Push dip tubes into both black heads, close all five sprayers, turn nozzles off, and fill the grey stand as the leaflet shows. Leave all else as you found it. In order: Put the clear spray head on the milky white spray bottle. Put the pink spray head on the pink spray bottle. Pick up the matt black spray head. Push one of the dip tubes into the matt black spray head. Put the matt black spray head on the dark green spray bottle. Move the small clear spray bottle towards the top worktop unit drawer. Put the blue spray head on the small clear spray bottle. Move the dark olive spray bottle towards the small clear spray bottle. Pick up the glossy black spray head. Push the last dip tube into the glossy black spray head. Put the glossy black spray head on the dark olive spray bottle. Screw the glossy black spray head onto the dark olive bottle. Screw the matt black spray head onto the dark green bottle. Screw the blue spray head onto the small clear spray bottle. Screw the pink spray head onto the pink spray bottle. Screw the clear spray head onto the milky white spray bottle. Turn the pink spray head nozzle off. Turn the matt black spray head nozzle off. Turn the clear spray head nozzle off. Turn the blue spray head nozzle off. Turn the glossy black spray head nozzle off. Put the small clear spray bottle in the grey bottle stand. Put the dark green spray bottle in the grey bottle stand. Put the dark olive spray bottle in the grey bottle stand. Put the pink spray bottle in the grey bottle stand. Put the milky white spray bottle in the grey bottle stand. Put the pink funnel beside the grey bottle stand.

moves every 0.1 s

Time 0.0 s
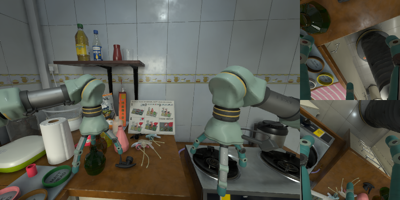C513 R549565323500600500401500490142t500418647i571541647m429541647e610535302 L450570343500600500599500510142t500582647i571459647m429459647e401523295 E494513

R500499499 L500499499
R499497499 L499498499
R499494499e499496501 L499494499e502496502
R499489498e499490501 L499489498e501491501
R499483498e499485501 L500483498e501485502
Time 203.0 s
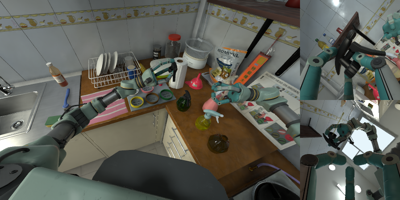C549 R573593347401498514486501401016t500484633i514508632m486508633e625587268 L526578369592463514530541414042t500514649i529480654m470478653e418606314 E511549

hold
E499500
E486500
E458500
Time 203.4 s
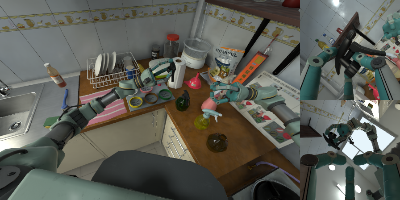C549 R569593349401498512488501401016t500484633i514508632m486508633e624587272 L522578369591463517532541414042t500514649i529480654m470478653e416606312 E509549

E426500
E401500
E394500
E408500
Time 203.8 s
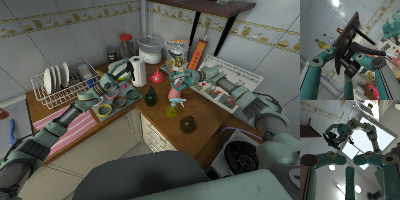C549 R526593366403498478522501403016t500484633i514508632m486508633e604587311 L474578369581463547559541430042t500514649i529480654m470478653e394606279 E490549

E439500
hold
hold
hold
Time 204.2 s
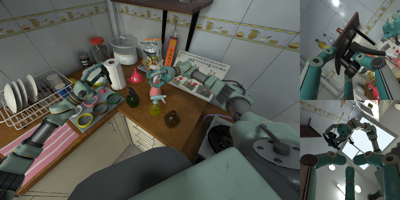C549 R497593368409498458542501409016t500484633i514508632m486508633e585587331 L446578361569463562572541444042t500514649i529480654m470478653e386606256 E478549

hold
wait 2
L518498486500502500500
L536498474500505500500
L550499464501507499500
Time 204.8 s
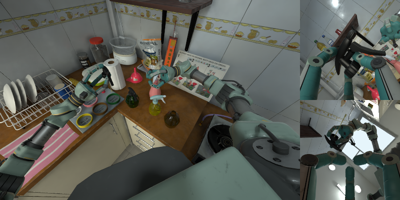C549 R497593368410498457543501410016t500484633i514508632m486508633e585587331 L451578357570463561571541443042t500514649i529480654m470478653e387607254 E478549

L554498461501508499500
L555499461501508499500
L555498461501508499500
L555500462500507499500
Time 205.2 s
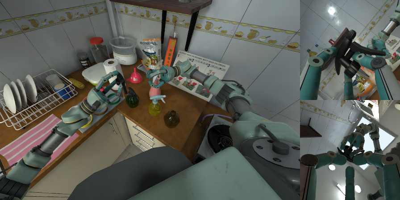C549 R497593368410498457543501410016t500484633i514508632m486508633e585587332 L469578345575462554566540437042t500514649i529480654m470478653e390612253 E478549

L556501464500507500500
L558505470500508500500
L559509477501508500500
L560515488501508500500
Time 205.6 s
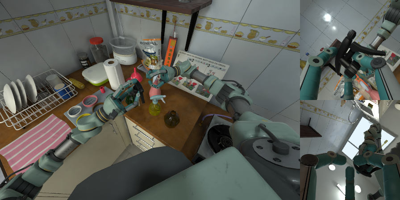C549 R497593368410498457543501410016t500484633i514508632m486508633e585587332 L486579335578462549562540432042t500514649i529480654m470478653e397617255 E478549

L560520497501508500500
L559525506500508500500e549515522
L557528511500508500500e552513523
L556529514500507500500
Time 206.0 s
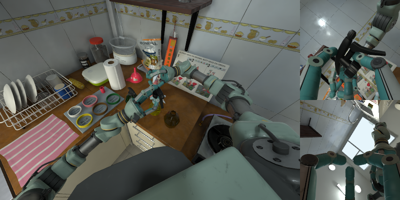C549 R497593368410498457543501410016t500484633i514508632m486508633e584587332 L509588335583461540555540427042t500514649i529480654m470478653e412622261 E478549

L556529516500507500500
L556529517500507500500
L552528516500507500500
L537520510500505501500
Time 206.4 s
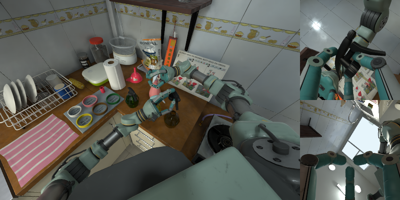C549 R497593368410498457543501410016t500484633i514508632m486508633e584587332 L526597341585461534549540423042t500514649i529480654m470478653e431623269 E478549

hold
L505502500
hold
hold
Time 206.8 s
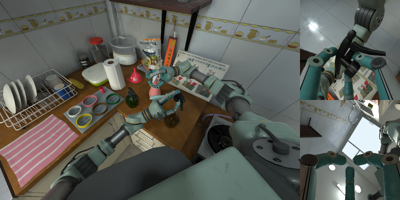C549 R496593368410498457543501410016t500484633i514508632m486508633e584587332 L533601343587461531546541421042t500514649i529480654m470478653e435623271 E478549

hold
hold
hold
L498498499
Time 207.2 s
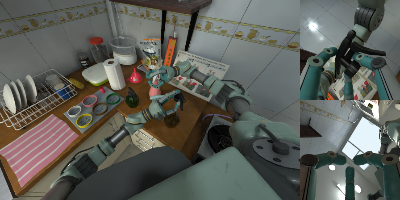C549 R497593368410497457543501410016t500484633i514508632m486508633e584587332 L533601343587462531546541421042t500514649i529480654m470478653e435623271 E478549

L498498498
hold
hold
hold
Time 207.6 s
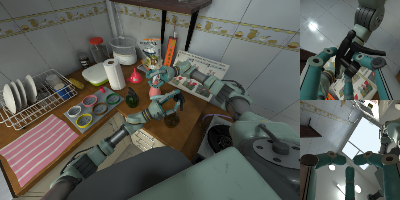C549 R497593368410498457543501410016t500484633i514508632m486508633e584587332 L533601343587461531546541421042t500514649i529480654m470478653e435623271 E478549

L500505499
L500510499499500500500
L500514499
L500515499
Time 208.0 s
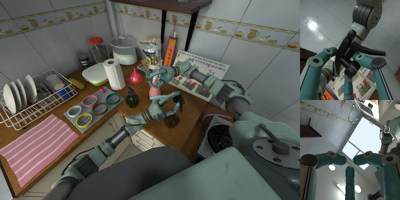C549 R497593368410498457543501410016t500484633i514508632m486508633e584587332 L533604343587462531546540421042t500514649i529480654m470478653e436623270 E478549

L500517499499500501500
L500519499499500502500
L501523500498500504500
L502526500497500505500
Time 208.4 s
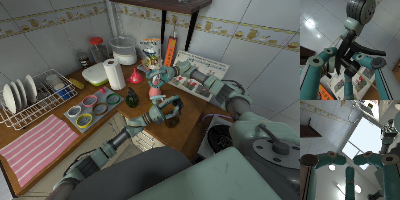C549 R497593368410498457543501410016t500484633i514508632m486508633e584587332 L533611343588464532545540420042t500514649i529480654m470478653e437624269 E478549

L503528501495500507500
L503529501493500509500
L502530500492500512500
L501528500491500512500
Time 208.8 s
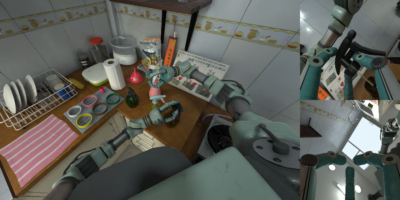C549 R496593368410498457543501410016t500484633i514508632m486508633e584587332 L534623344591477534541538417042t500514649i529480654m470478653e436623270 E478549

L500519499493500509500
L500509499496500505500
hold
hold
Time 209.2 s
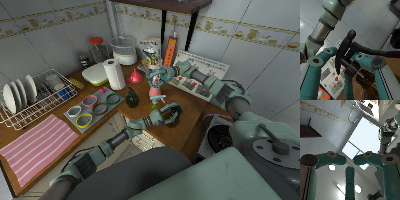C549 R497593368410498457543501410016t500484633i514508632m486508633e584587332 L535627344592484535539537415042t500514649i529480654m470478653e434622271 E478549

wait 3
L499498498
hold
L499498498
L499498498
hold
hold
L501502499
L503506500
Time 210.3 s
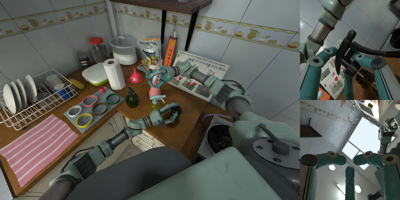C549 R497593368410498457543501410016t500484633i514508632m486508633e584587332 L535628344592484535539536415042t500514649i529480654m470478653e434622272 E478549

L503507500
L501506500501500500500
L498503498
L496501496
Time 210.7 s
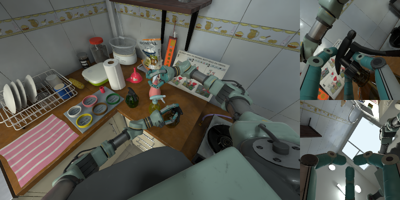C549 R496593368410497457543501410016t500484633i514508632m486508633e584587332 L535630344592484535538537415042t500514649i529480654m470478653e436623271 E478549

L495499495
L495499495
L495498495
L496498496
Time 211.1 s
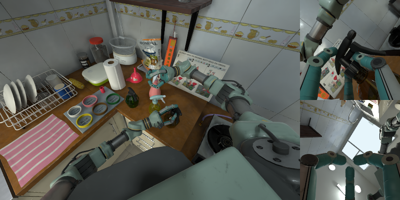C549 R497593368410498457543501410016t500484633i514508632m486508633e584587332 L534630343592484535539537415042t500514649i529480654m470478653e435623270 E478549

L497498497
hold
L499500498
L499501498
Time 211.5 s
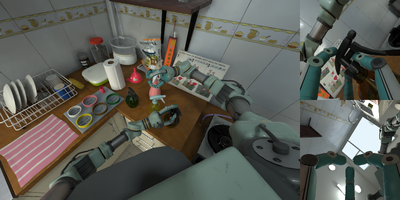C549 R496593368410498457543501410016t500484633i514508632m486508633e584587332 L533630343592484535538537415042t500514649i529480654m470478653e434623270 E478549

L499501498501500499500
L498500498502500497500
L498500497505500493500
L497501497507500491500
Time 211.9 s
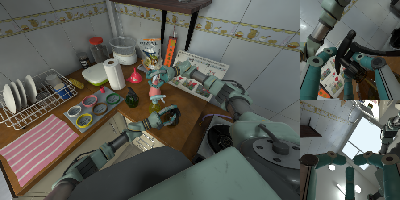C549 R496593368410498457543501410016t500484633i514508632m486508633e584587332 L533631343592480534540538416042t500514649i530479654m470477653e436624269 E478549

L498502497508500490500
L498502498507500490500
L499502497507500491500
L498502498506499492500
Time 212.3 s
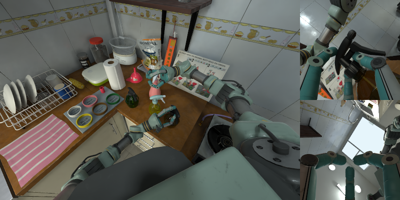C549 R496593368410498457543501410016t500484633i514508632m486508633e584587332 L532632343588466532544540420042t500514649i530479654m470477653e444626268 E478549

hold
L499500498502500497500
hold
hold
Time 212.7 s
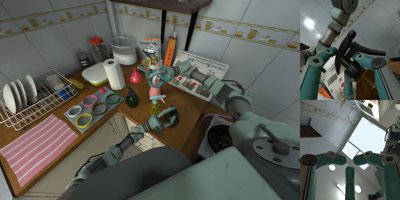C549 R496593368410498457543501410016t500484633i514508632m486508633e584587332 L532632342587462531546541421042t500514649i530479654m470477653e448625269 E478549

hold
hold
L500499499499500501500
L500501499
L500502499
